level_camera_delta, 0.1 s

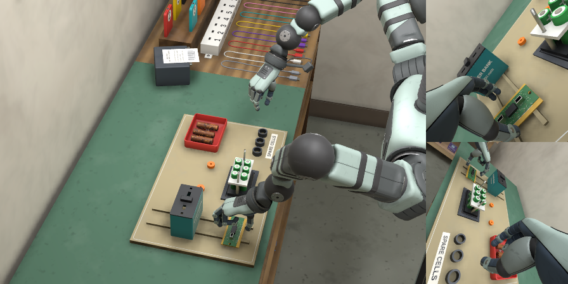R 163 1238 1556, 1 100 0, -75 0 -66, 13, tips 12 22 104, 13 57 106, 6 37 62, -8 34 55. L 81 1335 1195, -3 100 1, 97 3 -25, 57, tips 13 -5 104, 20 -75 105, 5 -74 105, -8 -34 55. Base. Camera 2236, 1 66 75, 100 -2 0

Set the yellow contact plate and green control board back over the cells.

R500500500500500500499t500500500i500500500m500499500r500500500 L500504500500500500501t500500500i500501500m500500500r500500500 B500500500
